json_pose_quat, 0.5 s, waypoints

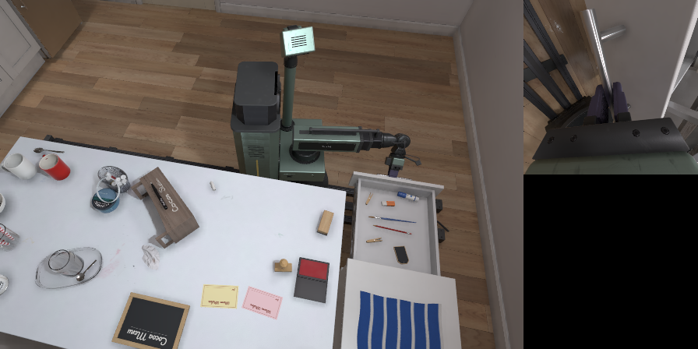R 482 -129 27, -12 -69 -72, -11 -71 70, 12. Base. Camera -90 -958 1426, -5 51 -86, 100 5 -3
{"arm": {"position": [0.482, -0.129, 0.027], "rotation": [0.376, 0.923, -0.077, -0.036], "gripper": 0.012}, "base": [0.000, 0.000, 0.000]}

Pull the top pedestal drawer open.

{"arm": {"rotation": [0.376, 0.923, -0.075, -0.029], "gripper": 0.040}, "base": [-0.001, 0.000, 0.000]}
